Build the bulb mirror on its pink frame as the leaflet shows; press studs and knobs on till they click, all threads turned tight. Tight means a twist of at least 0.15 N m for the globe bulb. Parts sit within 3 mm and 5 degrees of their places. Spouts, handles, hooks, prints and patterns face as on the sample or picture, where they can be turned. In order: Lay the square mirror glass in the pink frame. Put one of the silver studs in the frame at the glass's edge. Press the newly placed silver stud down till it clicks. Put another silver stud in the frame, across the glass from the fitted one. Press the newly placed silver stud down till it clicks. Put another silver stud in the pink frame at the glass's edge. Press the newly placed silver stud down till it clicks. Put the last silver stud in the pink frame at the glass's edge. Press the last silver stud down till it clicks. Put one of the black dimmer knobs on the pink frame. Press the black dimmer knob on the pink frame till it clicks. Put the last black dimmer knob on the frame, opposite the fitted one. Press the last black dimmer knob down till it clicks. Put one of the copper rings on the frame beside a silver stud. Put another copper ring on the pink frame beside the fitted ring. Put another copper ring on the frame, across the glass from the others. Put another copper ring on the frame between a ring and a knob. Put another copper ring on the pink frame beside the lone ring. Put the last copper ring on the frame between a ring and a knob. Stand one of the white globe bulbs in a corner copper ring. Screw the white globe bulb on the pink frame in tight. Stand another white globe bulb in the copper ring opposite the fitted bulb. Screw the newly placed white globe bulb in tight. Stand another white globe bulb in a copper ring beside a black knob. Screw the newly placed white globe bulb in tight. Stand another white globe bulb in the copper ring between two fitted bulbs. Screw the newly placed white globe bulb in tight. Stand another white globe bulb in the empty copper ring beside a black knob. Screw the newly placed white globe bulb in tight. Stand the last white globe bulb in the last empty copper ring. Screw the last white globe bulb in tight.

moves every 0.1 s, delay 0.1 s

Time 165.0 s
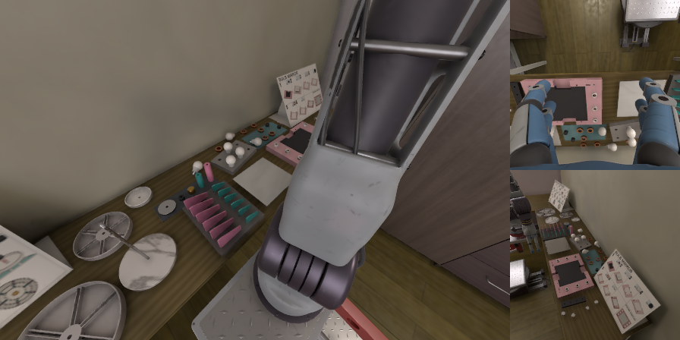C546 R574583378501600500430500429126t518426647i518574647m482574647r482426647e535472305

hold
B495500505
B484500519
B468500537
B455501551
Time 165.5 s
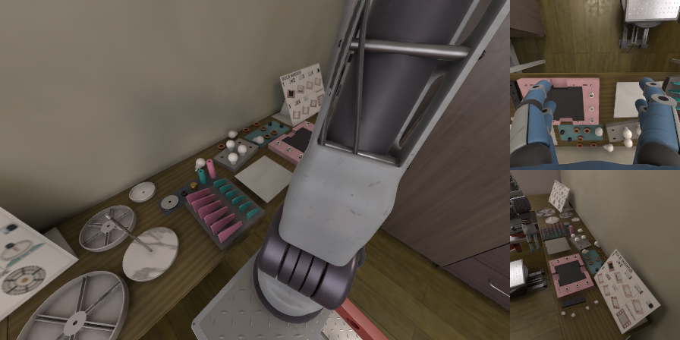C546 R571582377501600500432500426126t518426647i518574647m482574647r482426647e536471302

B447503560
B445505563
B449507559
B459508549
